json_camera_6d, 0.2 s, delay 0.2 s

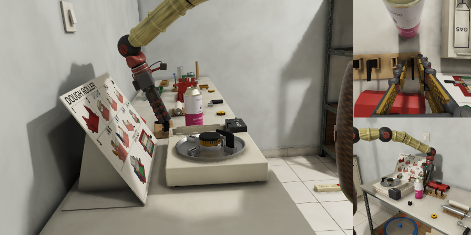R -51 -7 1114, 41 87 27, 7 26 -96, 23. Base. Camera 371, -7 -96 -27
{"arm": {"position": [-0.051, -0.007, 1.114], "rotation": [0.907, -0.417, -0.047, 0.070, 0.260, -0.963], "gripper": 0.023}, "base": [0.000, 0.000, 0.000]}

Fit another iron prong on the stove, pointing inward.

{"arm": {"position": [-0.049, 0.015, 1.120], "rotation": [0.908, -0.416, -0.047, 0.070, 0.261, -0.963], "gripper": 0.023}, "base": [0.000, 0.000, 0.000]}
